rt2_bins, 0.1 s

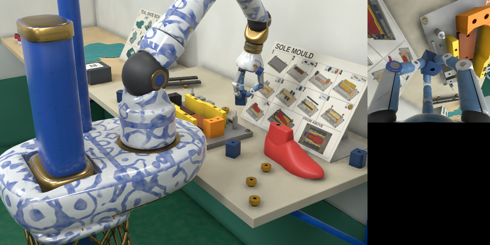R 526 216 949, -10 13 -99, -65 74 17, 27, tips 0 -16 142, 22 8 145, -23 9 145. Base. Camera -402 -962 1487, 47 79 -40, 86 -51 -1

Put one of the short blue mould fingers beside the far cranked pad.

0 126 130 128 129 128 141 233 128 128 128 128 128 128 128 128 128 128 128 128
